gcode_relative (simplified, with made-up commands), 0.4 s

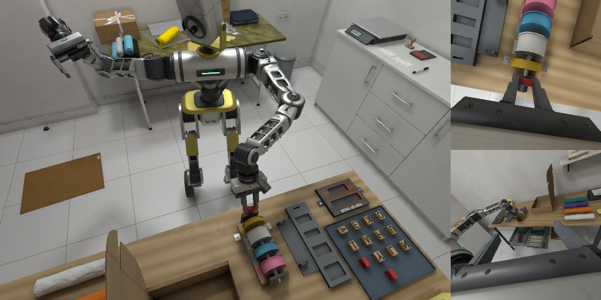R 200 -430 428, 77 56 -29, 55 -82 -13, 110. L 622 78 106, 35 7 -93, 20 -98 0, 29. Base. Camera 1001 -72 854, -65 10 -75, 14 99 1

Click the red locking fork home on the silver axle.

T2 G91 G1 X0.2 Y0.1 Z-10.3 A0.0 B0.0 C0.0 S0.4
